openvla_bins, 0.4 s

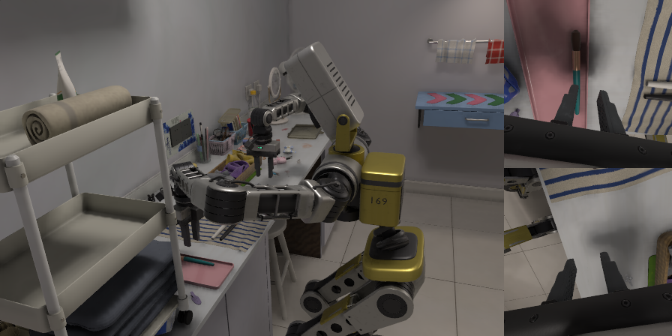R 45 20 1577, 6 93 37, -93 -9 36, 36. L -177 209 1284, 6 93 38, 55 -34 76, 29. Base. Camera 1492, -6 -93 -37

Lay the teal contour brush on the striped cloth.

128 128 128 128 128 128 84 119 153 121 126 96 115 67 128 128 128
